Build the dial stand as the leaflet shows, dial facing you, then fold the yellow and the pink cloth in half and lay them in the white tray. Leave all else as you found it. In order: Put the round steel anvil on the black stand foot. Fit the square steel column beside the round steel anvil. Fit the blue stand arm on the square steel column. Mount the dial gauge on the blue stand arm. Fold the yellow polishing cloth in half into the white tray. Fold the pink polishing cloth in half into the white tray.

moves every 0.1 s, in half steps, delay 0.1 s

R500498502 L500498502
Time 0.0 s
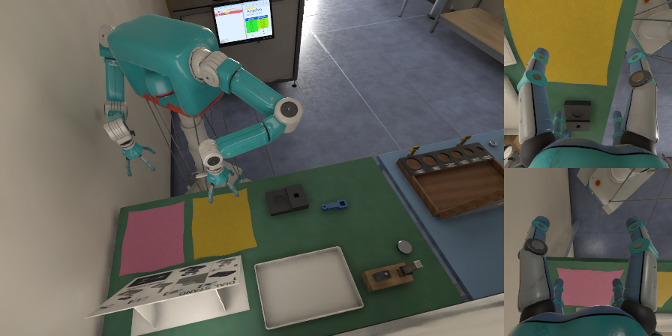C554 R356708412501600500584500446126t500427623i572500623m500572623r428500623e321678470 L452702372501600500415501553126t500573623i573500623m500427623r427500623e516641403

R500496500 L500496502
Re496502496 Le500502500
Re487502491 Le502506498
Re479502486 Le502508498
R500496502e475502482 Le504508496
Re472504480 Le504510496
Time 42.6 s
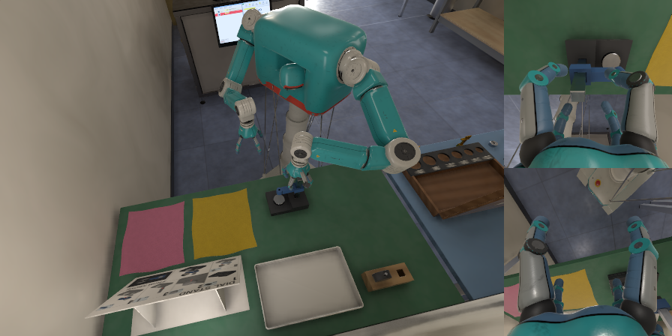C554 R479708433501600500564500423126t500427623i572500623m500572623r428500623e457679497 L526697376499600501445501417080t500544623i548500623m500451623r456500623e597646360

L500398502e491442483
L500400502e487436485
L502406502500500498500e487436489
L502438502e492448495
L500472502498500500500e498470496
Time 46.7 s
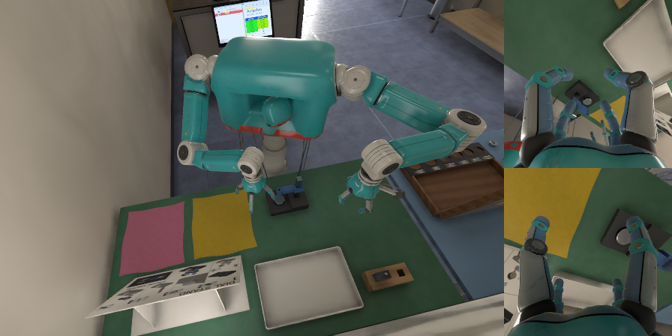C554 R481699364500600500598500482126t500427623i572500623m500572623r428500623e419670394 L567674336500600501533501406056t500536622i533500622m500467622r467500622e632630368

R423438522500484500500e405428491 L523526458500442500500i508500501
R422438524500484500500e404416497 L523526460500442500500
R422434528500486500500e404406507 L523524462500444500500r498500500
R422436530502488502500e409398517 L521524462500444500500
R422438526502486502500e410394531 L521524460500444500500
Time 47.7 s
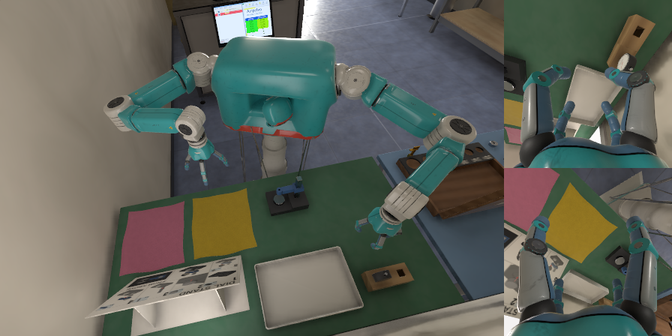C554 R440668376500600500600500508126t500427623i572500623m500572623r428500623e375627408 L580689314499600500599501487067t500540623i540500623m500460623r460500623e629637367

R484502505 L521528460500444500500
R496500502 L523524460500442500500
L523524462500442500500
L523526462500444500500
L521530460500444500500
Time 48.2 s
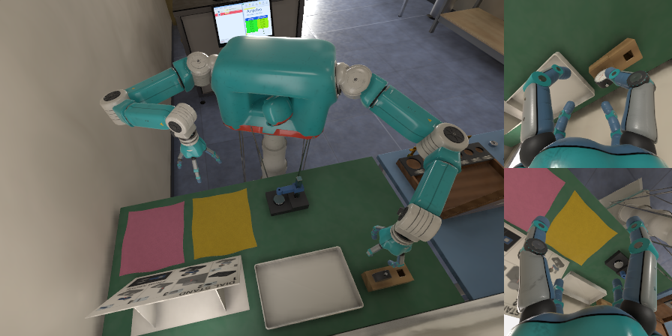C554 R437669377500600500599500510126t500427623i572500623m500572623r428500623e373627411 L586697303499600500592500540067t500540623i540500623m500460623r460500623e624642364

L521532460500444500500
L521532462500446500500
L520534466500450500500
L514532475500464498500
L509528485500478498500
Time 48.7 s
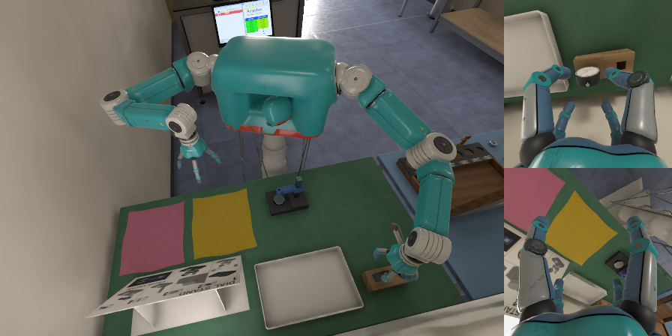C554 R437669377500600500599500510126t500427623i572500623m500572623r428500623e373627411 L592707292500600500561500579067t500540623i540500623m500460623r460500623e617647360

L506514494500488500500
L502502500
hold
hold
L500498502
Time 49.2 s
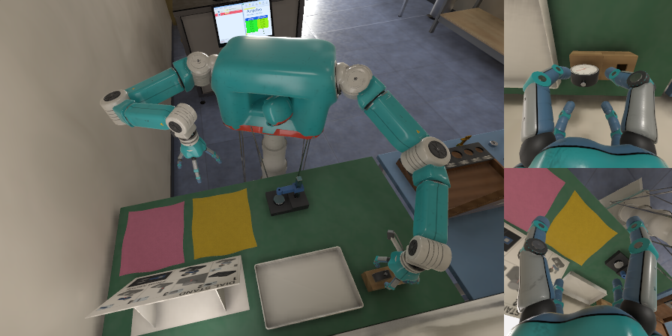C554 R437669377500600500599500510126t500427623i572500623m500572623r428500623e373627411 L593710291500600500555500583067t500540623i540500623m500460623r460500623e615648359

hold
R500496504
R500494504
hold
hold
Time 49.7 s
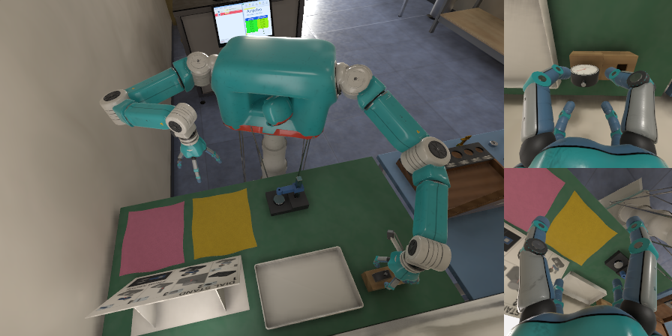C554 R437668377500600500599500510126t500427623i572500623m500572623r428500623e373627411 L593710291500600500555500583067t500540623i540500623m500460623r460500623e615648359

hold
L496512500t500495500i495500500m500505500r505500500
L492530501500502498500
L492544501t500495500i495500500m500505500r505500500
L494548500t500495500i495500500m500506500r505500500
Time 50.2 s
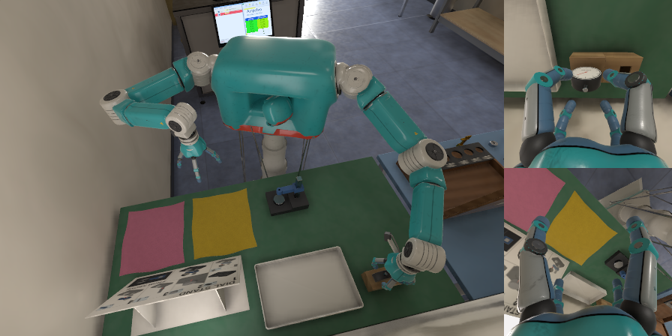C554 R437668377500600500599500510126t500427623i572500623m500572623r428500623e373627411 L591716291501600500556499583059t500536623i536500623m500464624r464500623e613651359

L496546500t500495500i495500500m500506500r505500500
L500536500500500500500t500495500i495500500m500506500r505500500
L500518502t500495500i495500500m500506500r505500500
L500504502t500495500i495500500m500506500r505500500
Lt500495500i495500500m500506500r505500500
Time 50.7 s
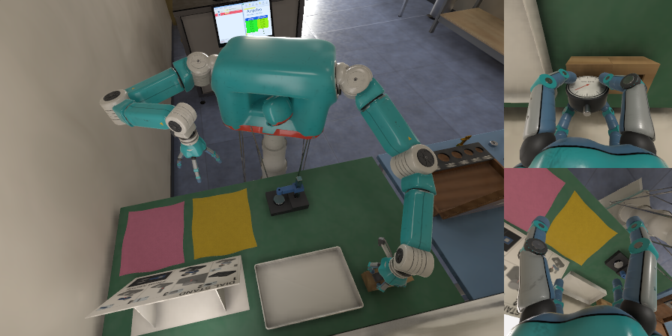C554 R437668377500600500599500510126t500427623i572500623m500572623r428500623e373627411 L591724291501600501556499583043t500528623i530500623m500472624r470500623e610655358

Lt500495500i495500500m500506500r505500500
Lt500495500i495500500m500506500r505500500
Lt500495500i495500500m500506500r506500500
Lt500499500i499500500m500502499r501500500
Lt500486494i480500491m500521490r520500491
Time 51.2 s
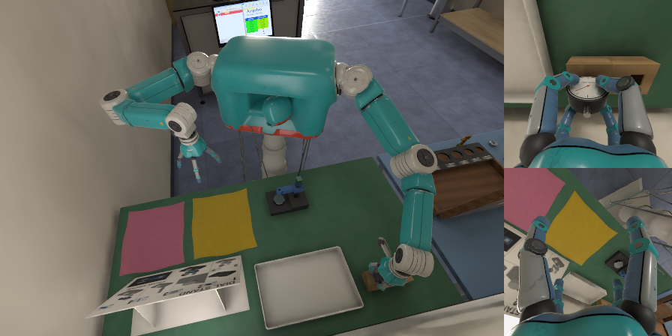C554 R437668377500600500599500510126t500427623i572500623m500572623r428500623e373627411 L591724291501600501556499583034t500524624i526500624m500477624r475500624e610655358

Lt500474484i464500476m500537474r536500476
Lt500466475i456500462m500544460r544500462
L500492502t500468477i457500465m500543462r542500465
L500478502t500471480i459500468m500541465r540500468
L500460502t500476486i465500477m500536474r534500477
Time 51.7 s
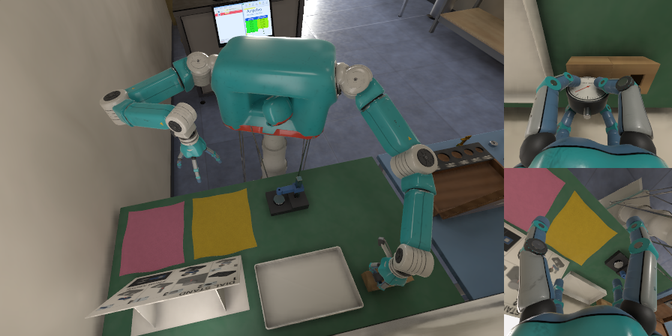C554 R437668377500600500599500510126t500427623i572500623m500572623r428500623e373627411 L591723291501600501556499583029t500521622i523500622m500479623r478500622e610654358

L500436502t500478487i467500479m500534476r532500479
L496420506t500476486i465500477m500536474r534500477
L476426528t500473483i462500472m500539469r538500472
L456442549t500470479i459500467m500542464r541500467
L441458565t500469478i458500465m500543462r542500465
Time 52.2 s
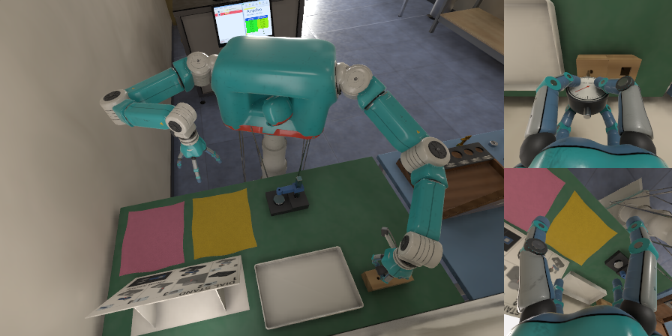C554 R437668377500600500599500510126t500427623i572500623m500572623r428500623e373627411 L586706296501600500556499583029t500521622i523500622m500479623r478500622e618648361

L433468571e523494514
R500498502 L429476575
L428480578
L428482578500500500500
L428482580
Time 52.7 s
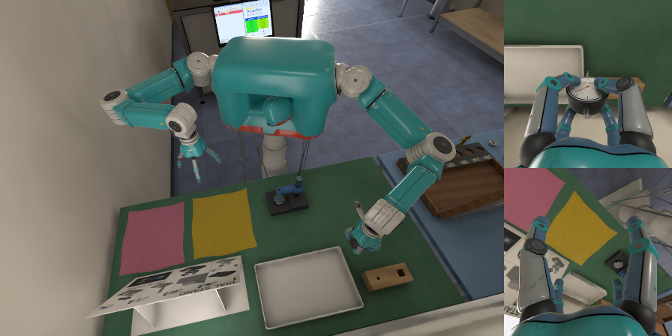C554 R437668377500600500599500510126t500427623i572500623m500572623r428500623e373627411 L566700316501600500556500583029t500521622i523500622m500479623r478500622e621649363

L426482580
L426482578
L425482576
L426482578e464498475
L426480578e458488469
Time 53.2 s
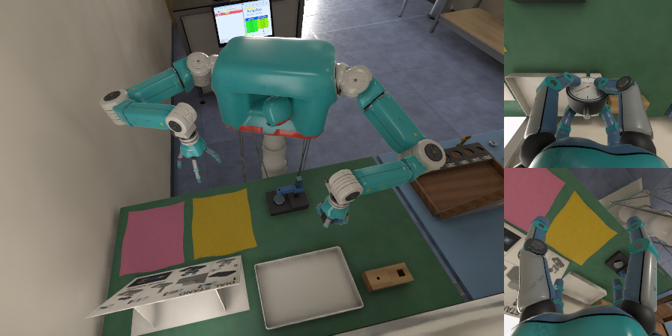C554 R437668377500600500599500510126t500427623i572500623m500572623r428500623e373627411 L545696337500600499556500583029t500521622i523500622m500479623r478500622e614652359

L428480578500500500500e449486466
L426482578e441480462
L426482578e431476461
L426480578e421476464
L428484578e410484471
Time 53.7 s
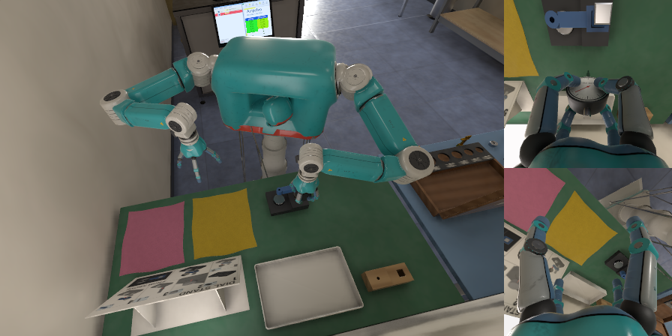C554 R437668377500600500599500510126t500427623i572500623m500572623r428500623e373627411 L525692358500600499556500583029t500521622i523500622m500479623r478500622e596646349

L429490575500500500500e410478473
L435496571e410488483
L452506552
L472514530
L491510513
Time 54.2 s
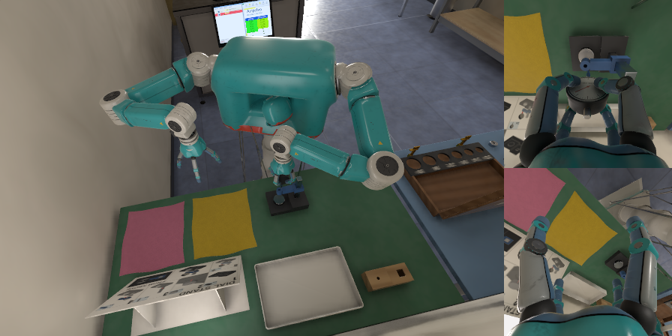C554 R436668377500600500599500510126t500427623i572500623m500572623r428500623e373627411 L510693373501600499556500583029t500521622i523500622m500479623r478500622e576646346

L498502504
hold
hold
hold
L498500500504498500500
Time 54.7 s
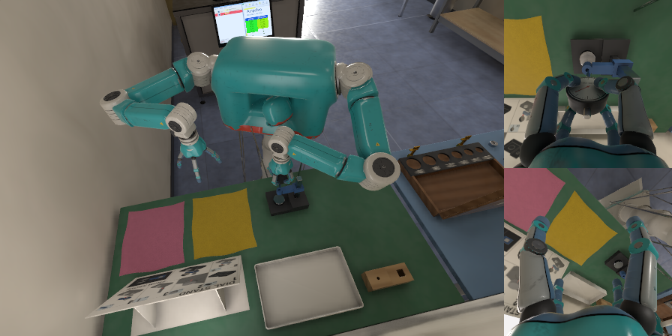C554 R437668377500600500599500510126t500427623i572500623m500572623r428500623e373627411 L510693374500600499556500583029t500521622i523500622m500479623r478500622e576646346

L496502498506498500500
L496504496508498499500
L496506496508498499500
L498506498506498500500
L498506500504500500500
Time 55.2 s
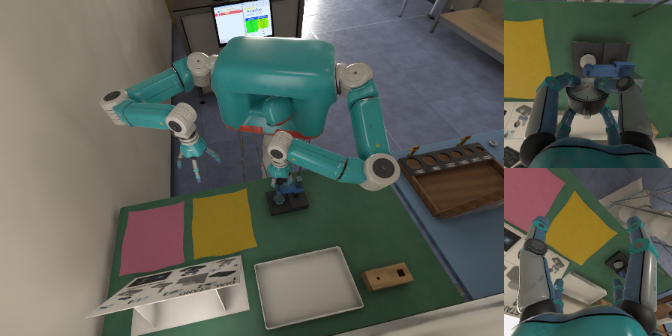C554 R437668377500600500599500510126t500427623i572500623m500572623r428500623e373627411 L509696373501600506554495584029t500521622i523500622m500479623r478500622e576648346

L500506502t500470479i458499465m501543461r542499464
L500508502
L502510502
L502496502
hold
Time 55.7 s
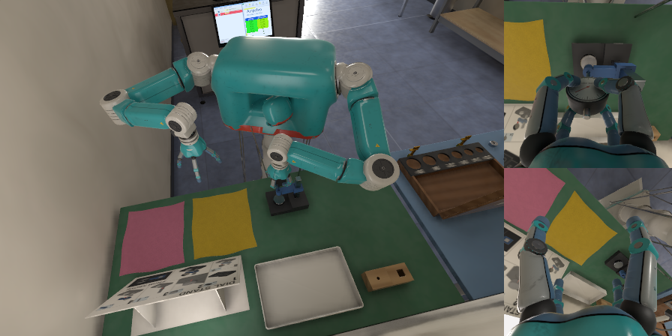C554 R437668378500600500599500510126t500427623i572500623m500572623r428500623e373627411 L509696373501600507555494584029t500521622i523500622m500479623r478500622e576649346

hold
hold
hold
hold
L500494502498500500500
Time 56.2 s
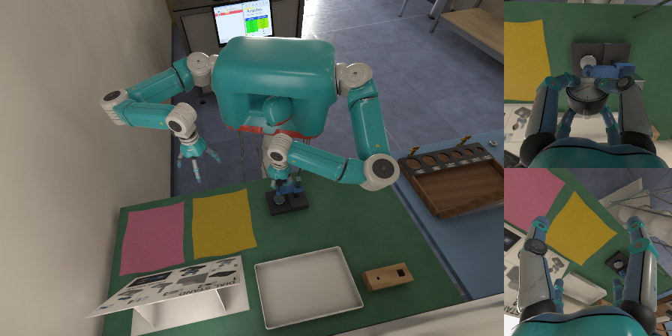C554 R437668377500600500599500510126t500427623i572500623m500572623r428500623e373627411 L509696373501600507555494584029t500521622i523500622m500479623r478500622e576649346

L500490504496500500500
L498488504492500499500
L498490504488500497500
L496492506488500497500
L498494506492500497500
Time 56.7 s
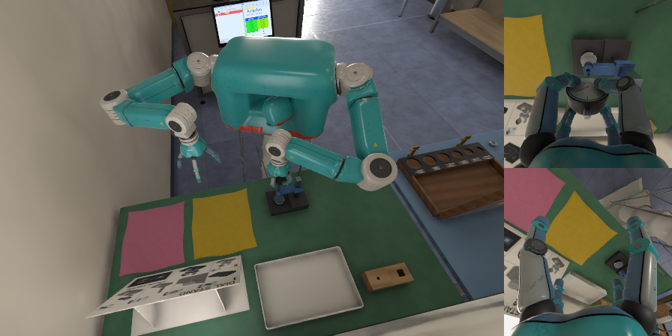C554 R437668377500600500599500510126t500427623i572500623m500572623r428500623e373627411 L508695373503600499554500584029t500521622i523500622m500479623r478500622e573647346

hold
L500496502498500500500
hold
Lt500470480i458499465m501543461r542499465
L500498502
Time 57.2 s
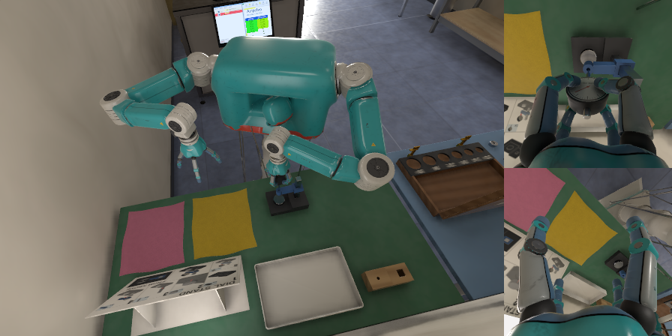C554 R437668377500600500599500510126t500427623i572500623m500572623r428500623e373627411 L508695373503600497554501584029t500521622i523500622m500479623r478500622e572646346

L500502502i458499465m501543461r542499465
L500506502i458499465m501543461r542499465
L500508502498500500500i458499465m501543461r542499465
L500508502i458499465m501543461r542499465
L500506502i458499465m501543461r542499465
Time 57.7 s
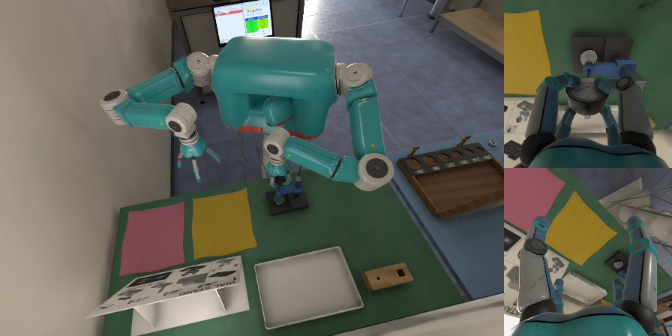C554 R437668377500600500599500510126t500427623i572500623m500572623r428500623e373627411 L508697374503600496554502584029t500521622i523500622m500479623r478500622e572648346

L500506500i458499465m501543461r542499465
L500508500i458499465m501543461r542499465
L502508502i458499465m501543461r542499465
L502508502i458499465m501543461r542499465
L502508502i458499465m501543461r542499465
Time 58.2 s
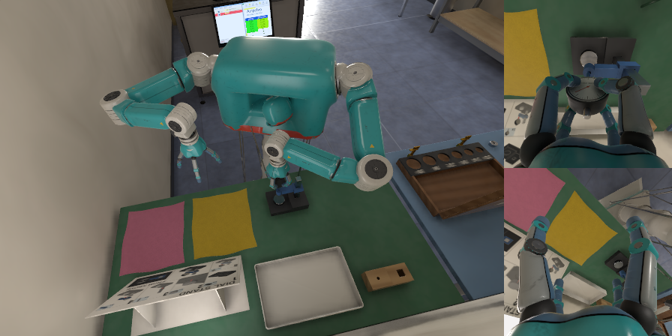C554 R437668377500600500599500510126t500427623i572500623m500572623r428500623e373627411 L508700373503600496554502584029t500521622i523500622m500479623r478500622e573649347

L500508502i458499465m501543461r542499465
L500508502i458499465m501543461r542499465
L500506502i458498465m501543460r542498464
L500506502i458498465m501543460r542498464
L500508502i458498465m501543460r542498464
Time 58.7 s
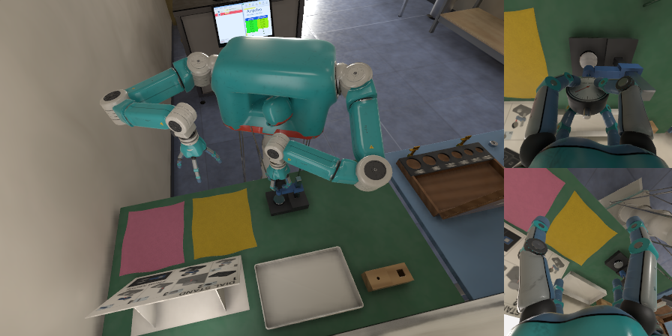C554 R437668377500600500599500510126t500427623i572500623m500572623r428500623e373627411 L508703374503600496554502584029t500521622i523500622m500479623r478500622e573651347

L500508502i458498465m501543460r542498464
L500508500i458498465m501543460r542498464
L500508500i458498465m501543460r542498464
L500508502i458498465m501543460r542498464
L500508502i458498465m501543460r542498464
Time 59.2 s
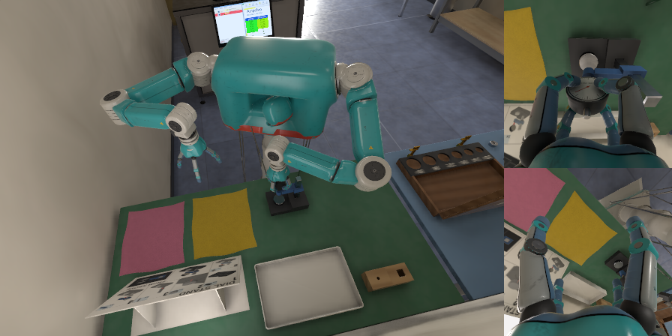C554 R437668377500600500599500510126t500427623i572500623m500572623r428500623e373627411 L509706374504600496555501584029t500521622i523500622m500479623r478500622e573652348

L500508500i458498465m502543460r542498464
L500506500i458498465m502543460r542498464
Li458498465m502543460r542498465
Li457498465m502543460r542498465
Li457498465m502543460r542498465
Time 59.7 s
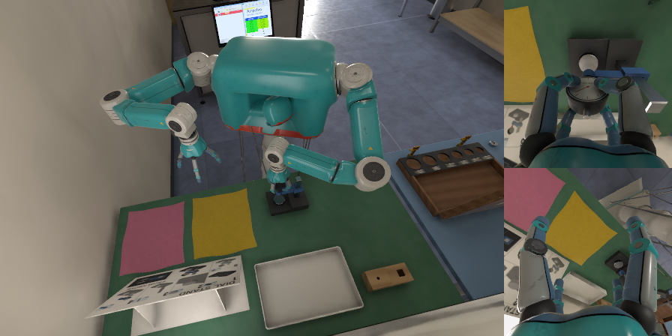C554 R437668378500600500599500510126t500427623i572500623m500572623r428500623e373627411 L509707373504600496555501584029t500521622i523500622m500479623r478500622e574653348

Li457498465m502543460r542498465
L500500502t500477487i465498476m502537473r535498476
L500498502t500492496i486499494m501515493r514499494
L500494502t500501500i501500500m500499500r499500500
L500492500t500502500i502500500m500498500r498500500
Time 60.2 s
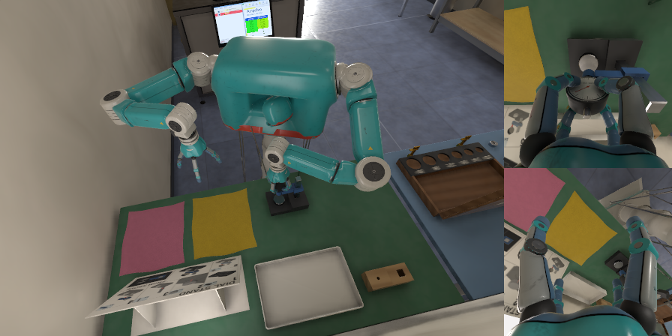C554 R437668377500600500599500510126t500427623i572500623m500572623r428500623e373627411 L509707374504600496555501584031t500523622i524500622m500478623r477500623e574653348

L500490500t500502500i503500500m500497500r497500500
L500482502t500503500i503500500m500497500r497500500
L502470502t500513500i513500500m500485499r487500500
L502448502t500520500i517500500m500480499r481500499
L500426504t500514500i513500500m500485499r486500500e491456485
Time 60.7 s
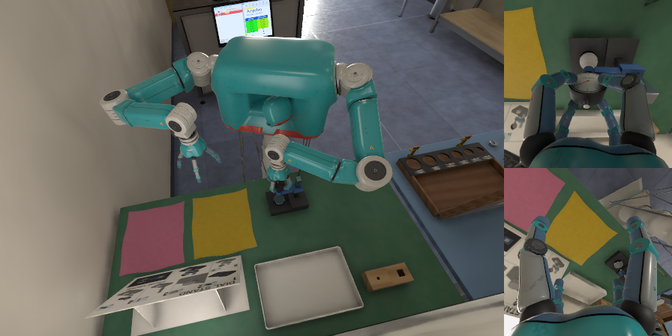C554 R437668377500600500599500510126t500427623i572500623m500572623r428500623e373627411 L509700373503600496554502584057t500535623i535500623m500466623r465500623e573650347

L500414504502500500500t500506500m500492500r493500500e490426479
L500410502502500502500i502500500m500498500e497420480
L500408502504500504500e499432488
L502414504e501426490
L502444502504500502500e506444494
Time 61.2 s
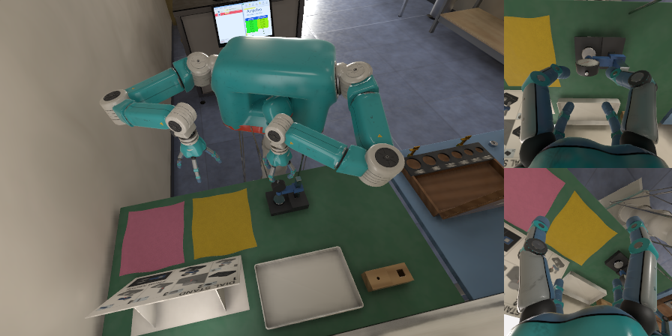C554 R437668377500600500599500510126t500427623i572500623m500572623r428500623e373627411 L509677373501600498554501584070t500542623i542500623m500458623r458500623e572630342

L500474502504500504500
hold
hold
hold
hold
hold
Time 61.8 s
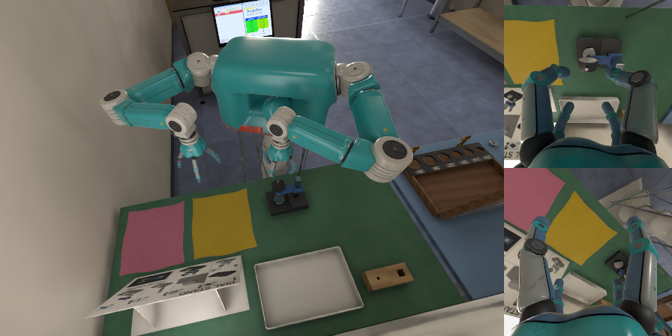C554 R437668377500600500599500510126t500427623i572500623m500572623r428500623e373627411 L509674374500600500554500584070t500542623i542500623m500458623r458500623e573627342

hold
R500496502 L500496502
Re500506498 Le498504500
Re502510498 Le498508498
Re502512496 Le498510498
Re504514494 Le496510500
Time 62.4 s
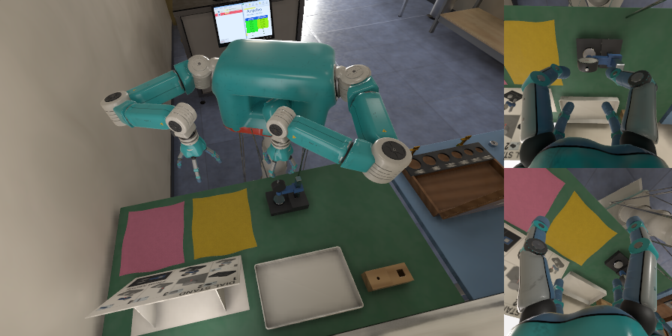C554 R437668377500600500599500510126t500427623i572500623m500572623r428500623e373629410 L509674374500600500554500584070t500542623i542500623m500458623r458500623e573628342

Re502516496 Le496514498
Re502516496 Le496514498
R500496502e504520496 L502496502e496516500
Re504520494 Le498516500
Re504518496 L500496502e496514500
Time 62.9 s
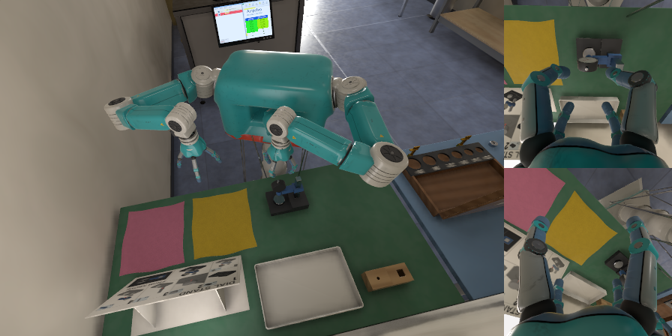C554 R436668377500600500600500510126t500427623i572500623m500572623r428500623e374634409 L509674373500600500554500584070t500542623i542500623m500458623r458500623e572632342

R502498502e504516496 Le494512500
Re504516496 Le494512500
R500498502e502512498 L500498502e496512500
Re502510498 Le498508500
R500500502
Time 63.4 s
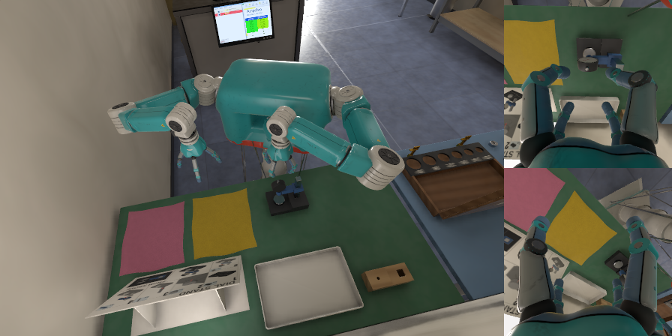C554 R437668377500600500599500510126t500427623i572500623m500572623r428500623e375637408 L509674373500600500554500584070t500542623i542500623m500458623r458500623e572635342

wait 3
R500498502
hold
hold
Lt500503501i506500501m500497501r494500501
Lt500513503i518500501m500488502r482500501
Lt500522503i541500494m500477502r464500496
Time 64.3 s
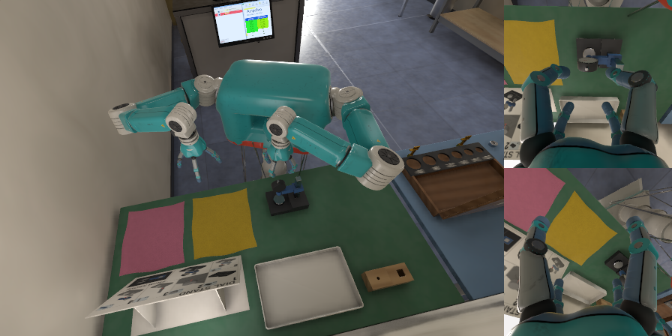C554 R437668377500600500599500510126t500427623i572500623m500572623r428500623e375637408 L509674373500600500554500584074t500543623i544500623m500457623r456500624e572635342

Lt500525500i541500491m500474500r455500488
Li532500488m500480498r467500488
Lt500510498i516500491r482500490
Li510500492r490500492
Li507500495
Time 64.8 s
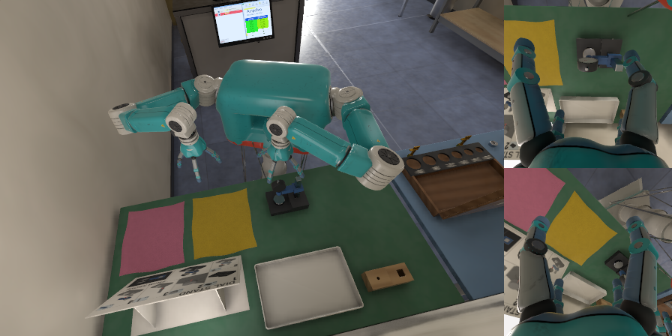C554 R437668377500600500599500510126t500427623i572500623m500572623r428500623e375637408 L509674373500600500554500584126t500571624i590500613m500428624r410500613e572635342

hold
Ri503500499r497500499 Li503500498
Ri510500495r490500495
Ri512500494r488500494
Ri518500489r482500489
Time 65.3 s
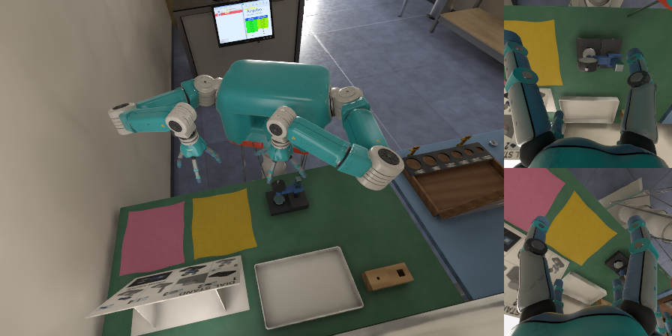C554 R437668377500600500599500510126t500427623i578500621m500572623r422500621e375637408 L509674373500600500554500584126t500573624i596500608m500428623r404500609e572635342

Ri516500489r484500489
Ri510500492r490500492
Ri506500495r494500495
hold
Rt500503500m500498500 L500498502500502500500t500498500m500502500
